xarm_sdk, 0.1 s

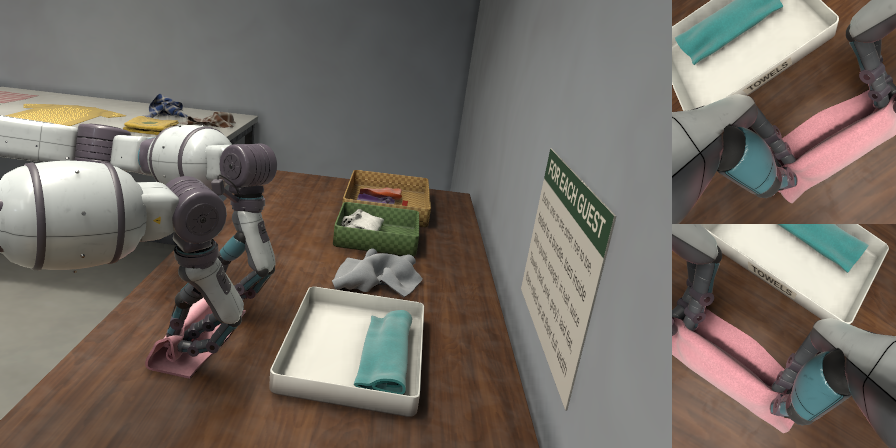R 894 -26 852, -54 9 -84, 84 9 -53, 4, tips 22 36 155, 30 60 154, 5 62 154. L 899 154 853, -54 -7 -84, -83 14 53, 4, tips 22 -41 155, 30 -66 155, 6 -64 155. Base. Camera 1219 -923 1402, -10 94 -33, 99 13 9
right.set_servo_cartesian([893.8, -25.5, 852.1, -147.6, -7.1, 91.7])
right.set_gripper_position(28)
right.move_thumb(21.8, 36.3, 154.8)
right.move_index(30.3, 59.5, 153.8)
right.move_middle(5.3, 61.6, 153.7)
left.set_servo_cartesian([898.9, 154.4, 852.8, 147.5, -7.7, -94.8])
left.set_gripper_position(27)
left.move_thumb(22.5, -40.8, 154.6)
left.move_index(30.5, -65.5, 155.3)
left.move_middle(6.1, -64.5, 154.6)
base.move(0.0, 0.0, 0.0)

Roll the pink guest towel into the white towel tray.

right.set_servo_cartesian([901.9, -25.8, 844.7, -144.5, -7.8, 91.8])
right.set_gripper_position(1)
right.move_thumb(23.1, 58.2, 148.6)
right.move_index(29.4, 51.6, 150.6)
right.move_middle(6.1, 58.3, 152.4)
left.set_servo_cartesian([907.5, 154.8, 844.4, 144.4, -8.5, -94.8])
left.set_gripper_position(0)
left.move_thumb(23.0, -59.3, 149.4)
left.move_index(29.1, -56.3, 151.6)
left.move_middle(6.0, -60.3, 152.6)
base.move(0.1, 0.0, 0.0)
